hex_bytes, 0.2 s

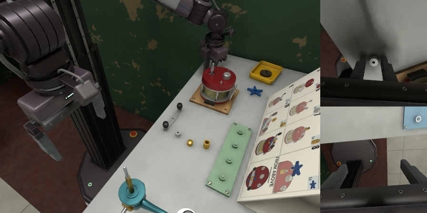R -171 311 251, 0 100 0, -51 0 -86, 110. L 189 475 686, 0 100 0, 48 0 -88, 30. Base. Camera 489, -2 70 72, 100 3 0

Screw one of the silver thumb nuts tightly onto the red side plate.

8008008008008008000007FA800800800800800FFF800800800
